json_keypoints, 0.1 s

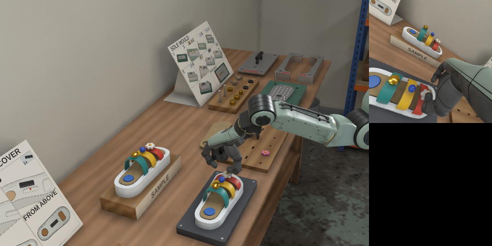R 502 405 93, -5 1 -100, 100 2 -5, 20, tips 22 29 129, 23 84 131, 8 52 85, -14 48 75. Base. Camera -125 1301 879, 57 -66 -49, -77 -64 -4
{"arm": {"points": [507.6, 404.0, 212.6, 481.6, 404.6, 93.8, 521.6, 405.4, 91.8], "thumb": [22.2, 28.6, 128.5], "index": [22.7, 83.5, 130.7], "middle": [8.3, 51.9, 84.9], "ring": [-13.6, 48.1, 74.9]}, "base": [0.0, 0.0, 0.000]}

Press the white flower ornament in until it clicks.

{"arm": {"points": [512.5, 404.1, 208.5, 486.5, 404.8, 89.6, 526.8, 405.6, 87.6], "thumb": [22.3, 28.4, 128.9], "index": [22.7, 83.6, 130.6], "middle": [8.3, 52.6, 88.9], "ring": [-13.6, 48.1, 78.4]}, "base": [-0.1, 0.0, 0.000]}
